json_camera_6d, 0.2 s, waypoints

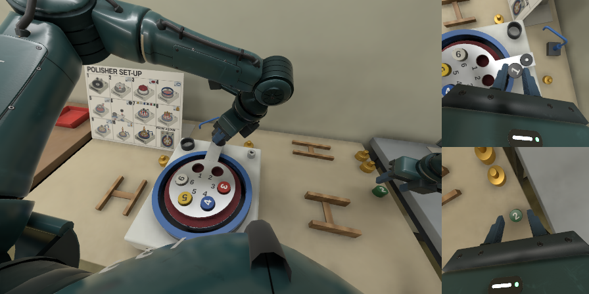R 518 111 488, 15 45 88, 89 33 -32, 48. L 2 -32 443, -41 36 84, 62 -56 54, 30. Base. Head 12 45. Camera 1266, 0 -71 -71
{"right": {"position": [0.518, 0.111, 0.488], "rotation": [0.434, -0.832, 0.344, 0.887, 0.330, -0.322], "gripper": 0.048}, "left": {"position": [0.002, -0.032, 0.443], "rotation": [-0.667, -0.745, -0.002, 0.624, -0.560, 0.545], "gripper": 0.030}, "base": [0.000, 0.000, 0.000], "head": [0.210, 0.785]}

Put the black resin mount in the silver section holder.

{"right": {"position": [0.518, 0.111, 0.488], "rotation": [0.434, -0.832, 0.344, 0.887, 0.329, -0.323], "gripper": 0.048}, "left": {"position": [-0.036, 0.004, 0.424], "rotation": [-0.724, -0.687, -0.058, 0.525, -0.603, 0.601], "gripper": 0.000}, "base": [0.000, 0.000, 0.000], "head": [0.210, 0.785]}
